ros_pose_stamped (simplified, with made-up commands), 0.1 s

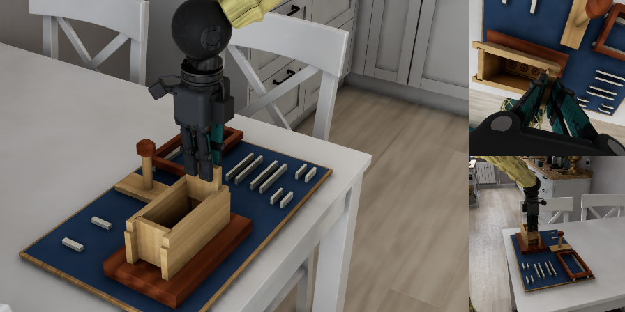R 649 -128 895, 0 0 -100, -6 -100 0, 11. Camera 201 622 1448, 39 -76 -52, -88 -47 2
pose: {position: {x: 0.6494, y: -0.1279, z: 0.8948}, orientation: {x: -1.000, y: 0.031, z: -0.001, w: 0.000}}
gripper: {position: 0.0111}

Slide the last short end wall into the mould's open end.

pose: {position: {x: 0.6496, y: -0.1273, z: 0.8725}, orientation: {x: -0.999, y: 0.032, z: -0.001, w: 0.001}}
gripper: {position: 0.0003}
